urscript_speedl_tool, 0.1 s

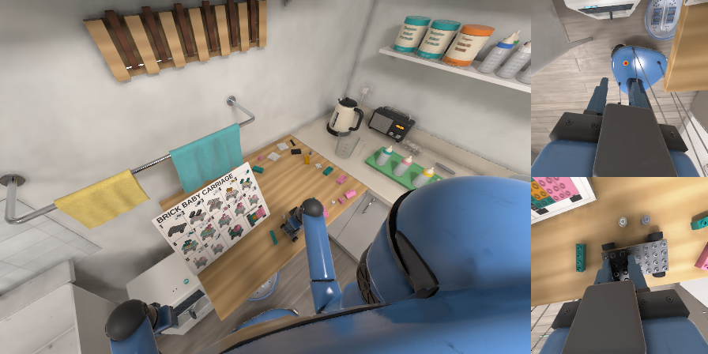R 120 780 401, -18 96 24, 80 0 60, 31. L -309 756 41, 0 100 0, 91 0 41, 40. Base. Head -24 49. Camera 846, 0 75 66, 100 0 0

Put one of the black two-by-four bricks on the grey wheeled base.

speedl(in_tool([-0.016, -0.011, 0.002, 0.05, 0.00, -0.17]), a=5) # right
rq_move(251) # right
speedl(in_tool([0.000, 0.000, 0.000, 0.00, 0.00, 0.00]), a=5) # left
rq_move(145) # left
set_base([0.000, 0.000, 0.00])
set_head([0.00, 0.00])
